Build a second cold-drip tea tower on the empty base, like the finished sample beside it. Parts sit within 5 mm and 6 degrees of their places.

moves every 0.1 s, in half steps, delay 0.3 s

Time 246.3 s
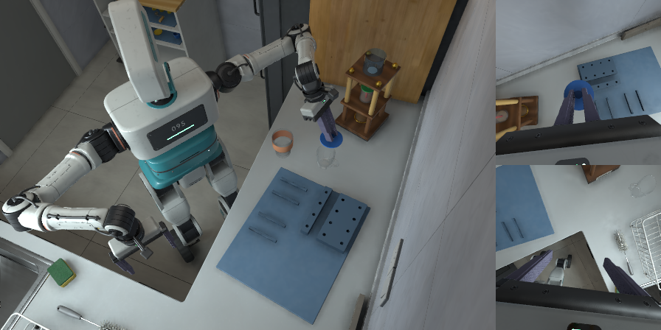C558 R403780347500600500416500445128e330725362 L548780451533591475441500419019e524745538

L555452586500470500500
L553452587500470498500
L553454589502470498500e468462523
L553456587502472500500e469456517
L555456588500472500500e468452513
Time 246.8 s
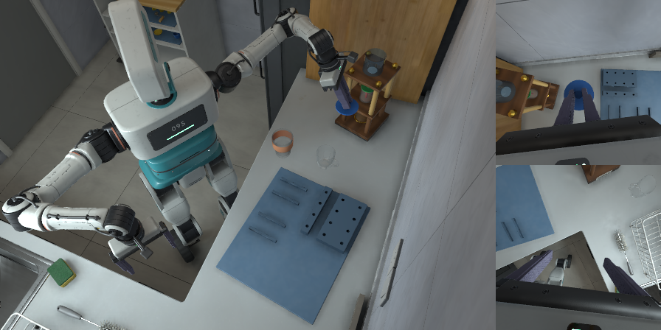C558 R403780347500600500416500445128e330725362 L563766474539591486467500406019e515736548

L555458588500474498500e472460510
L555460590500474498500e486474502
L555466590500476498500
L557474590502478498500
L557486588502480498500
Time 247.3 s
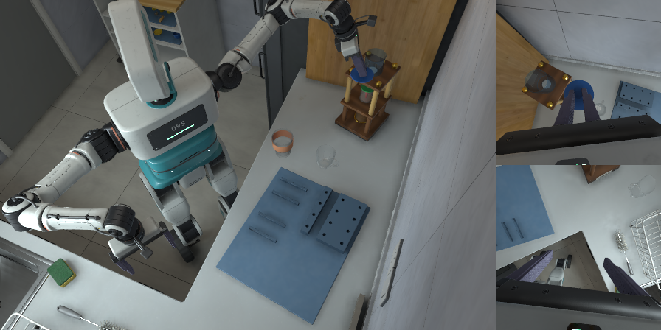C558 R403780347500600500416500445128e330725362 L578753498541591497493500400019e507726552

L552500581502482498500
L537520559502486498500
L521532532502490498500
L510524512
L502510502
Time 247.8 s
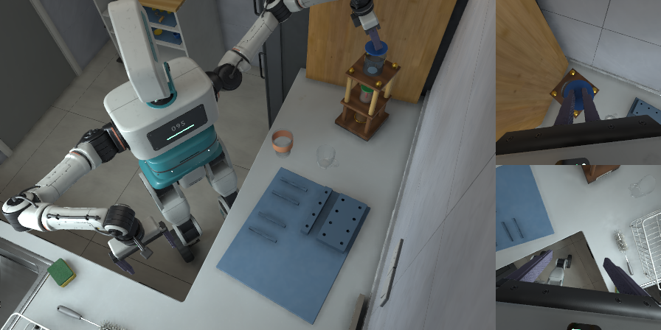C558 R403780347500600500416500445128e330725362 L592748523541591505513500401019e507722550

hold
hold
L500500500
hold
hold
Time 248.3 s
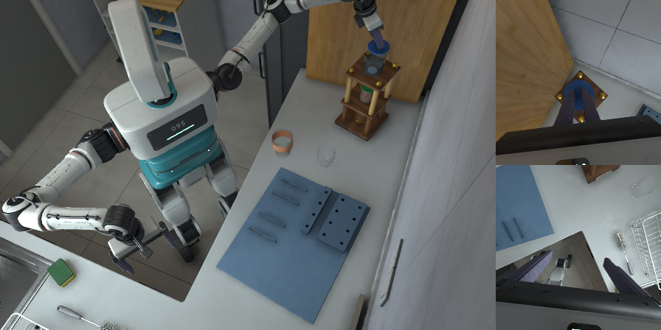C558 R403780347500600500416500445128e330725362 L595753527541591508518501402019e507724551

L498512500498500502500
L496522499
L494528499498500502500
L494526499
L496526499500500502500
L498526500
L500518500
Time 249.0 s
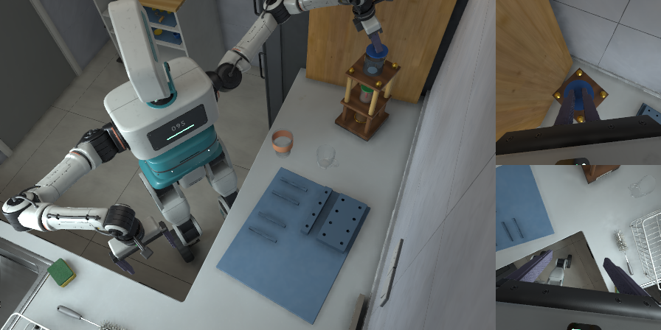C558 R403780347500600500416500445128e330725362 L594758527540591507518499402019e506726553

hold
hold
hold
L500502500500500500517
hold
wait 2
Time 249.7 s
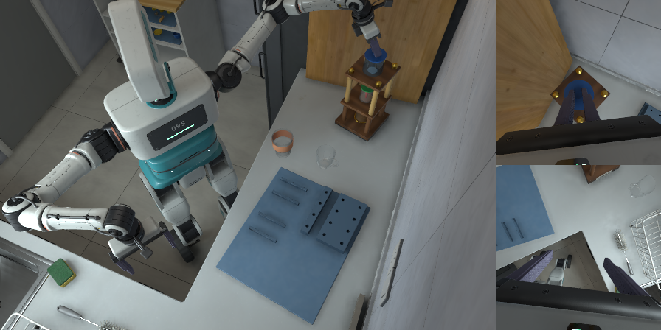C558 R403780347500600500416500445128e330725362 L594762527539592507518500402019e505727554

L500498500
L494488499
L484480497500500500534e495500503
L462476494
L443476489
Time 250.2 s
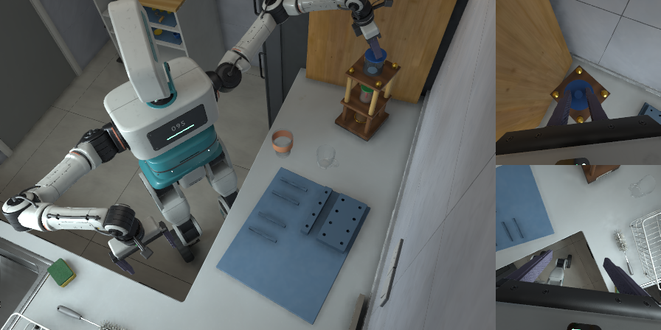C558 R403780347500600500416500445128e330725362 L594762527539592507518500402036e505727554

L425482486
L417490485
L417494487
L423494488
L439496490
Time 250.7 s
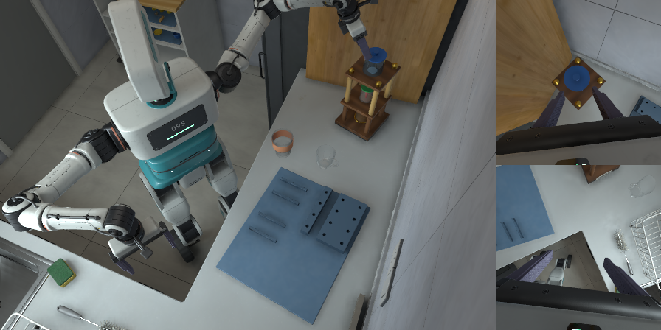C558 R403780347500600500416500445128e330725362 L580756524540591507518500402070e498725558

L457498491
L477498494
Le502506502
L498500500
hold
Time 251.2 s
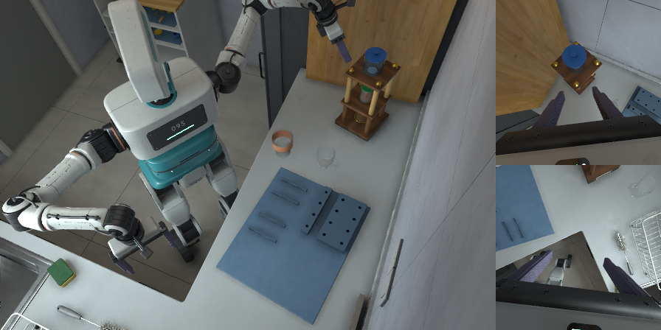C558 R403780347500600500416500445128e330725362 L563755521540591507518500402070e487725564

hold
hold
hold
hold
hold
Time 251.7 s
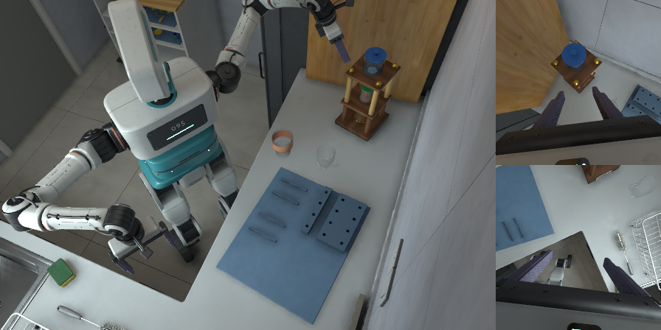C558 R403780347500600500416500445128e330725362 L563755521540592507518500402070e487725564

hold
hold
hold
hold
hold
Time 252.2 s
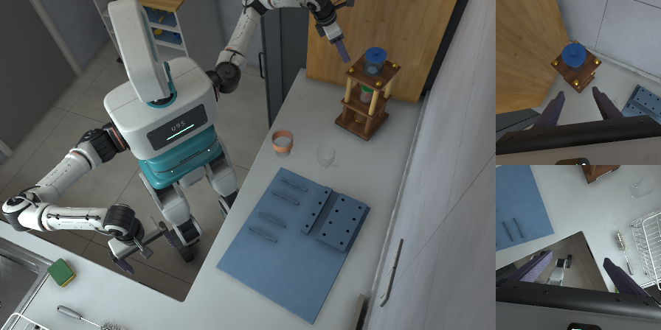C558 R403780347500600500416500445128e330725362 L563755521539592507518500402070e487725564

done
